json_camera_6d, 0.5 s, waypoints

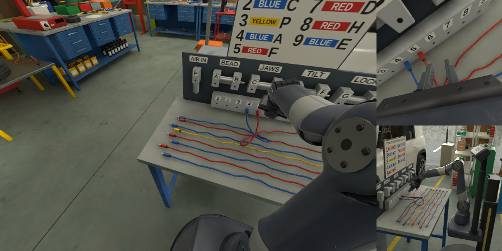R 371 -52 633, 35 23 91, 80 43 -41, 27. Base. Camera 531, 0 -69 -73
{"arm": {"position": [0.371, -0.052, 0.633], "rotation": [0.488, -0.872, 0.032, 0.802, 0.433, -0.413], "gripper": 0.027}, "base": [0.000, 0.000, 0.000]}

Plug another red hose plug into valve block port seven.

{"arm": {"position": [0.500, 0.004, 0.589], "rotation": [0.766, -0.604, -0.220, 0.347, 0.676, -0.650], "gripper": 0.027}, "base": [0.000, 0.000, 0.000]}
